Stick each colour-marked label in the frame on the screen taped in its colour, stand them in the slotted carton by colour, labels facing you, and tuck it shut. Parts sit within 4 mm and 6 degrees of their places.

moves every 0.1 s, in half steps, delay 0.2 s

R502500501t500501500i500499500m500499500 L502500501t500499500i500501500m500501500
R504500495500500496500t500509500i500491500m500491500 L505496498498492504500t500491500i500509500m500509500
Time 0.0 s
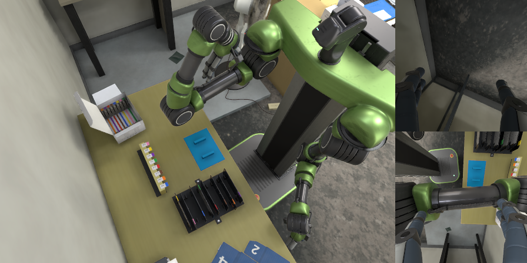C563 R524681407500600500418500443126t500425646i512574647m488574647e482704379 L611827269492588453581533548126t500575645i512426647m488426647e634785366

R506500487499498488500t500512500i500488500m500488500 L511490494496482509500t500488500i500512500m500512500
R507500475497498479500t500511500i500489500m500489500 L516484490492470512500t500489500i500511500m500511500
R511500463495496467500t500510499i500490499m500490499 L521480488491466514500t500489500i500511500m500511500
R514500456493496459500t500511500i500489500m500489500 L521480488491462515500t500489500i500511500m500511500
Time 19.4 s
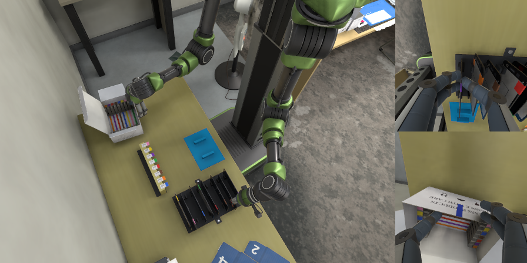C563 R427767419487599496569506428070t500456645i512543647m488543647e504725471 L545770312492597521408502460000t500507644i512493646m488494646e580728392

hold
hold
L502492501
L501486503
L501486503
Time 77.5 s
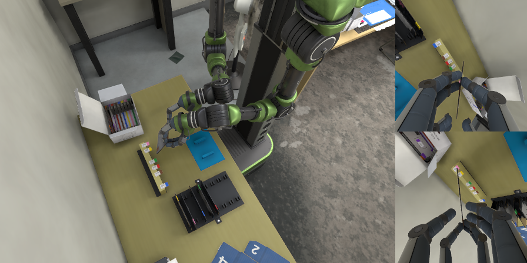C563 R477725374442571460581553477018t500482646i512517646m488517646e521727473 L472725355443580480418447523000t500507644i512493646m488493646e586728399

R493508497
R485516491501498498500
R476524485499498497500
R472530480t500504500i500497500m500496500
R475528482t500505500i500496500m500495500
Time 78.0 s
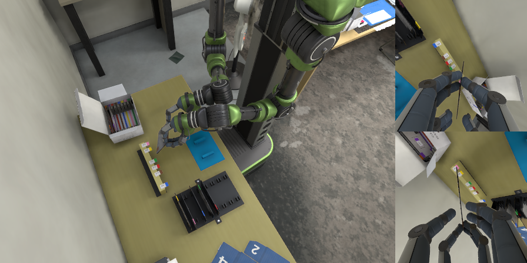C563 R475728373443571460582553477018t500482646i512517646m488517646e521727472 L472725355443580480418447523000t500507644i512493646m488493646e586728399

R480524486t500505500
R487514494t500505500i500496500m500495500
Rt500505500i500496500m500495500
Rt500505500i500496500m500495500
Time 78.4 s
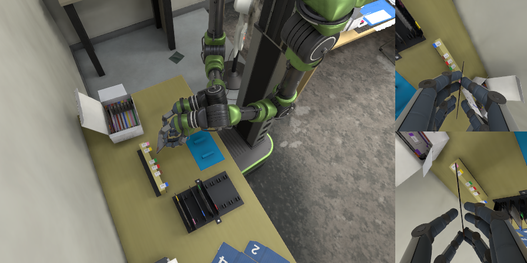C563 R472732370443572459582552477009t500487646i512513646m488512647e520727471 L472725355443580480418447523000t500507644i512493646m488493646e586728399

Rt500505500i500496500m500495500
Rt500505500i500496500m500495500
Rt500501500i500496501m500500499
Rt500502499i500499500m500498499
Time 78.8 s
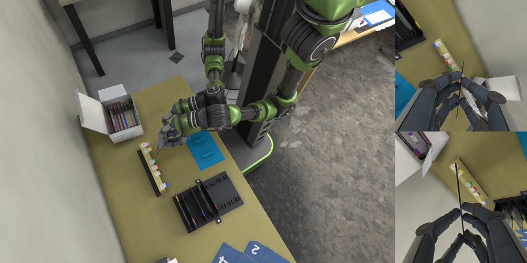C563 R471732370443572459582552477000t500491646i512509646m488508647e520727471 L472725355443580480418447523000t500507644i512493646m488493646e586728399

Rt500508496i500495498m500493497
Rt500515492i500491495m500488495 Lt500490496i500509496m500509496
Rt500518490i500488493m500485493 Lt500501500i500501500m500501500
Rt500517491i500488494 Lt500501500i500499500m500499500
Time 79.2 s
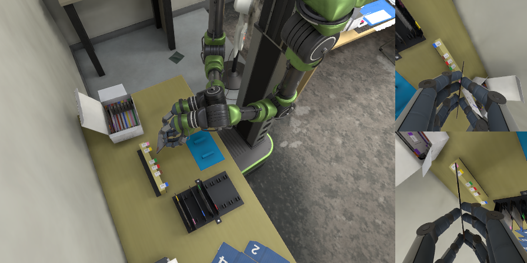C563 R471732370443572459582552477000t500493645i512508647m488508647e520727471 L472725355443580480418447523000t500507644i512493646m488493646e586728399

Lt500502500i500497500m500497500
Lt500503499i500496499m500496499
Lt500505500i500494500m500495500
Lt500505500
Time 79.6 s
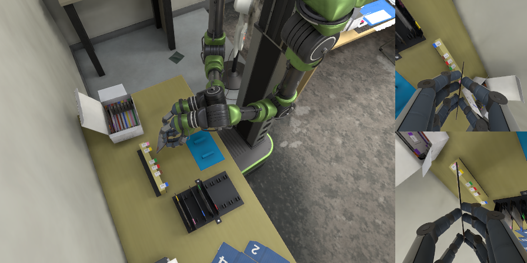C563 R471732370443572459582552477000t500493645i512508646m488507647e520727471 L472725355443580481418447523002t500510645i512491646m488490646e586728399

Lt500504501
L505494503
L509488504
R499498506 L517480506498502499500m500499500
R495498515 L523474506495502497500
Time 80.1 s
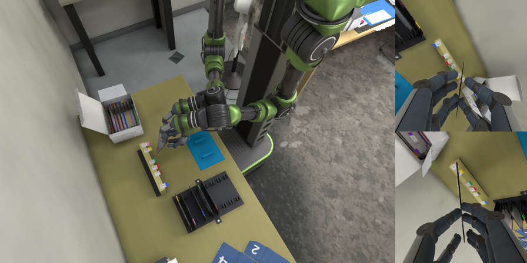C563 R471732370443572459582552477000t500493645i512508646m488507647e520727471 L472725355443580481418447523011t500515645i512486646m488487646e586728399

R486498531501498498500 L526474501486506496500
R473498554 L526480497478510494500
R464498567501498494500 L522492490471514491500
R462496573500498491500 L520502485464518488500
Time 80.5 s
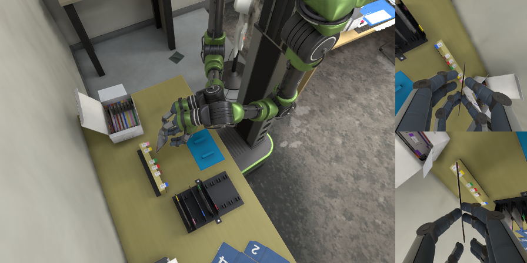C563 R470732372444572459583552478000t500493645i512508646m488507647e520727475 L476721355444580478418449527012t500515645i512486646m488486646e587728400

R463494566498498486500 L517510483458520487500
R464494558497496483500 L516516481456520486500
R466494548499496479500 L513520482456520486500
R470494541498496475500 L513520482456520486500
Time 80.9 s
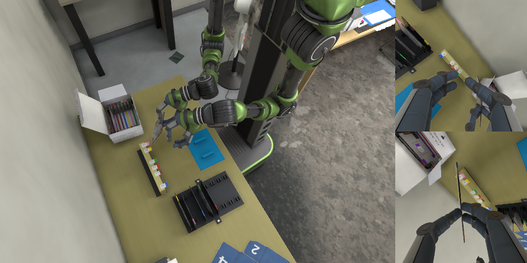C563 R465732382448574459585548479000t500493645i512508646m488507647e520728482 L478721353446578469418459541012t500515645i512486647m488486646e588728401

R474492532498494471500t500515492 L511522485456522486500
R476492524497494468500 L511524485454522485500
R478490519498492466500 L509526486454522485500
R479490512499492464500 L508526488454520485500
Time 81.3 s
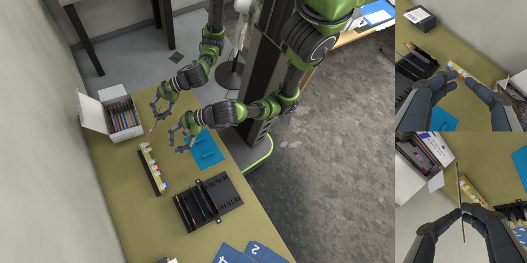C563 R459731389461581456592534481000t500493645i512508646m488507647e519728485 L481725349447572455423481560012t500515645i512486647m488486646e591728402

R480490510497492463500 L507528490456520486500
R480490510498492462500 L507528490456520486500
R480490510498492462500 L506530492456522486500
R482490511498490462500 L503532493456522486500
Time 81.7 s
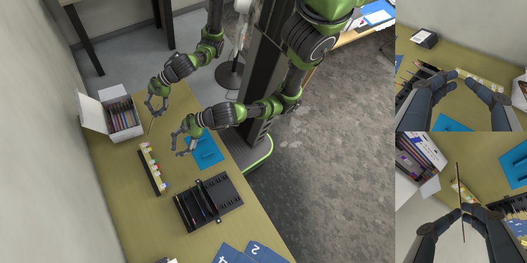C563 R456730391481587454598514485000t500493645i512508646m488507647e516728480 L482729347447563444430504571012t500515645i512486647m488486646e594727404

R480492510498490462500 L503534495456522486500
R480492510498490462500 L502536496456520486500
R480492510498492462500 L502536496454520485500
R480492510496492461500 L499538497454520485500
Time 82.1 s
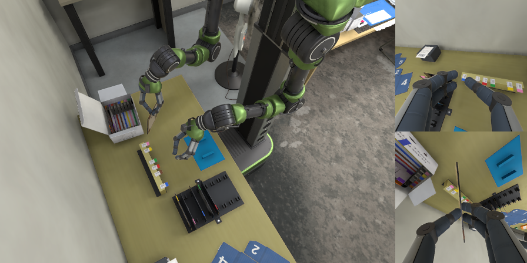C563 R453729392502588452599492490000t500493645i512508646m488507647e510727475 L482734345444552436440528575012t500515645i512486647m488486646e598726405

R480492510496492461500 L498538499454522485500
R480492510498492462500 L497540501456522486500
R480492510498492462500 L497542503456522486500
R480492510498492462500 L495544502456520486500
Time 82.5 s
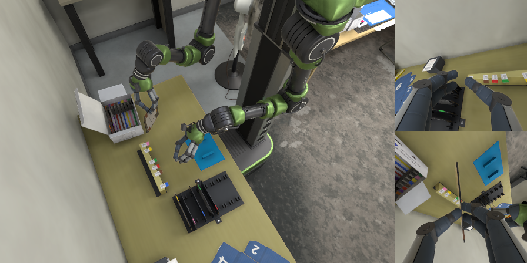C563 R450728394521585452596473494000t500493645i512508646m488507647e504725471 L482740344441541431450549572012t500515645i512486647m488486646e600726405

R480492510498490462500 L494546504456520486500
R482494511498490462500 L493546506456522486500
R484494510497492468500t500515493i500487494 L492546507456522486500
R487494509497494474500 L490548507456522486500
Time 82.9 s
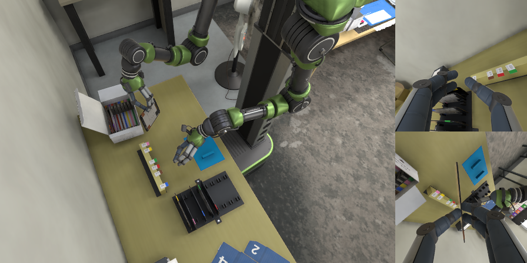C563 R447727395541578452588453499000t500493645i512508646m488507647e496722468 L480747344435529429463569562012t500515645i512486647m488486646e603725406

L489550510454522485500
R497496503500498491500 L489552510454520485500
L486552511456520486500
L485554513456522486500
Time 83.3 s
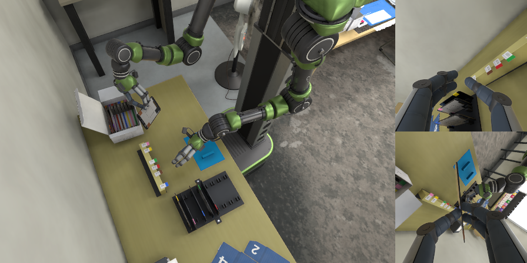C563 R445726396555569453579439503000t500493645i512508646m488507647e489720467 L478755345428515433477587544012t500515645i512486647m488486646e604725405

L485550513459520488500
L488544512465518490500
L491530509475512493500
hold
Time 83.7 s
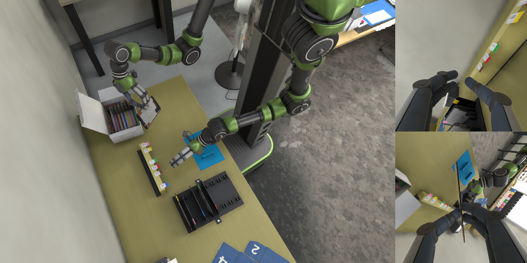C563 R445726396556568453578438503000t500493645i512508646m488507647e489720466 L475764347421505439488597523012t500515645i512486647m488486646e602726403

L498506504
hold
hold
hold
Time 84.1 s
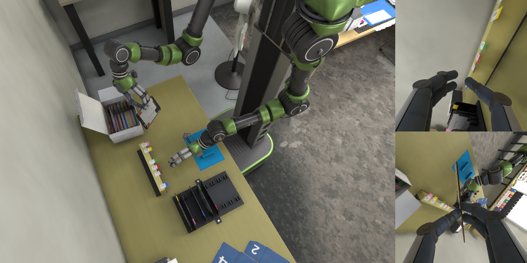C563 R445726396556568453578438503000t500493645i512508646m488507647e489720466 L474767348419502442491598515012t500515645i512486647m488486646e601726403

hold
hold
L503498499
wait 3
L495508497495500497500
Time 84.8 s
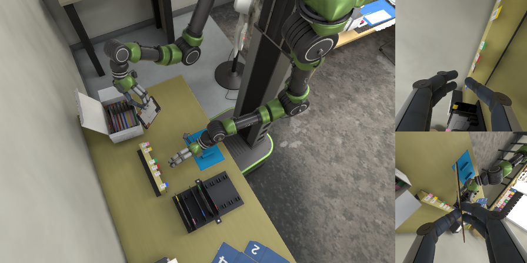C563 R445726396556568453578438503000t500493645i512508646m488507647e489720466 L474767348419502442491598515012t500515645i512486647m488486646e601726403

L485518493490500493500
L473532487484500488500
L466542484478500485500
L462540482480500486500
L465532481484500488500
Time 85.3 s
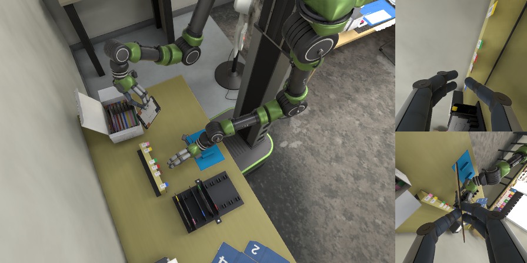C563 R445726396556568453578438503000t500493645i512508646m488507647e489720466 L471770346419502442495599509012t500515645i512486647m488486646e596727401

L468518483
L473508487t500496500i500504500m500504500
L480500491t500495500i500505500
L489500495t500495500m500504500
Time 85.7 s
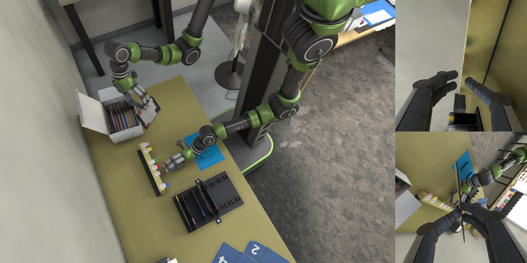C563 R445726396556568453578438503000t500493645i512508646m488507647e489720466 L465775343419501441501600501012t500515645i512486647m488486646e588728399

L495498497t500495500i500505500m500505500
Lt500495500i500505500
Lt500495500i500505500m500505500
Lt500499500i500502500m500502500
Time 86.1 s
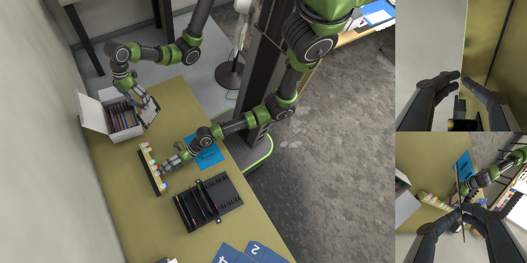C563 R445726396556568453578438503000t500493645i512508646m488507647e489720466 L463775342419502441502600500001t500509646i512491647m488491646e587728398

Lt500498498i500502498m500502499
hold
Lt500495498i500503499m500503499
Lt500496499
